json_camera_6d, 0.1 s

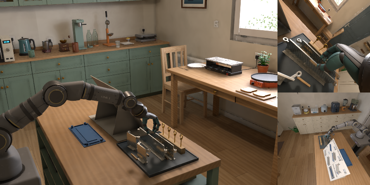R 58 182 1378, 8 94 33, 88 -23 42, 20, tips 13 23 104, 18 55 106, 4 56 105. Base. Camera 716, -4 -95 -31
{"arm": {"position": [0.058, 0.182, 1.378], "rotation": [-0.469, -0.259, 0.844, 0.879, -0.227, 0.419], "gripper": 0.020, "thumb": [0.013, 0.023, 0.104], "index": [0.018, 0.055, 0.106], "middle": [0.004, 0.056, 0.105]}, "base": [0.000, 0.000, 0.000]}

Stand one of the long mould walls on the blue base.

{"arm": {"position": [0.059, 0.205, 1.387], "rotation": [-0.470, -0.257, 0.845, 0.879, -0.227, 0.420], "gripper": 0.019, "thumb": [0.013, 0.023, 0.104], "index": [0.018, 0.056, 0.105], "middle": [0.003, 0.055, 0.105]}, "base": [0.000, 0.000, 0.000]}
